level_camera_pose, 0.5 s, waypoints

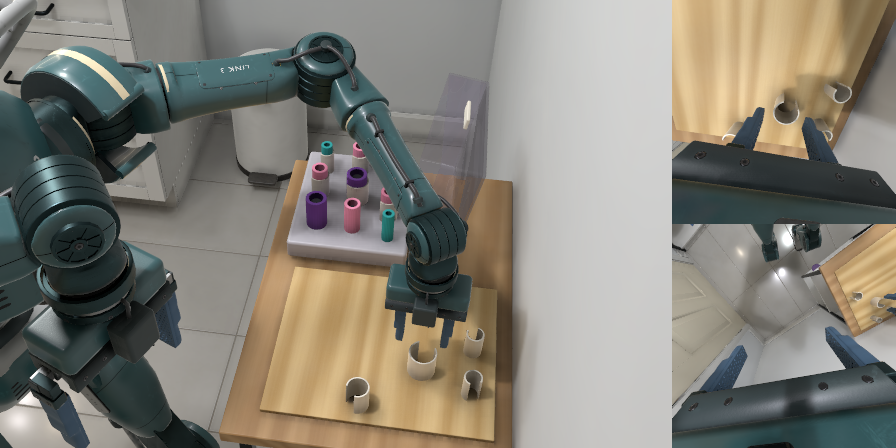R -185 598 390, 0 100 0, 52 0 85, 110. L 123 950 699, -1 100 1, 98 1 -21, 54. Base. Camera 1040, 0 72 70, 100 0 0
R454650348500600500552500585110 L531737425499600501598501479054 B500500500

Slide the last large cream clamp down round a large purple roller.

R454649348 L531742423500600501597500477054
